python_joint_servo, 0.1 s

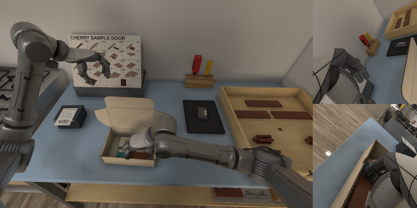R joints 42 23 -68 114 47 -63 -4, 450 105 34, 6 0 -100, -1 100 0, 79, tips 11 4 134, 25 99 136, 7 99 135, -11 100 131. L joints 36 39 3 122 68 -98 0, 614 267 324, 12 -12 -99, -69 70 -17, 45, tips 14 -20 134, 25 -81 135, 6 -81 135, -11 -82 131. Torso joints 769. Base. Camera 137 7 671, 71 5 -70, 7 -100 0
right.servo_j([0.737, 0.401, -1.191, 1.987, 0.821, -1.104, -0.071])
right.gripper.move(0.079)
right.move_thumb(0.011, 0.004, 0.134)
right.move_index(0.025, 0.099, 0.136)
right.move_middle(0.007, 0.099, 0.135)
right.move_ring(-0.011, 0.100, 0.131)
left.servo_j([0.623, 0.686, 0.046, 2.121, 1.180, -1.706, 0.002])
left.gripper.move(0.045)
left.move_thumb(0.014, -0.020, 0.134)
left.move_index(0.025, -0.081, 0.135)
left.move_middle(0.006, -0.081, 0.135)
left.move_ring(-0.011, -0.082, 0.131)
torso.move(0.769)
base.move(0.000, 0.000, 0.000)

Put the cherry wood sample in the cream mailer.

right.servo_j([0.787, 0.388, -1.165, 2.018, 0.853, -1.154, -0.028])
right.gripper.move(0.088)
right.move_thumb(0.010, -0.002, 0.134)
right.move_index(0.025, 0.104, 0.136)
right.move_middle(0.007, 0.104, 0.135)
right.move_ring(-0.011, 0.104, 0.131)
left.servo_j([0.623, 0.687, 0.046, 2.120, 1.180, -1.705, 0.001])
left.gripper.move(0.044)
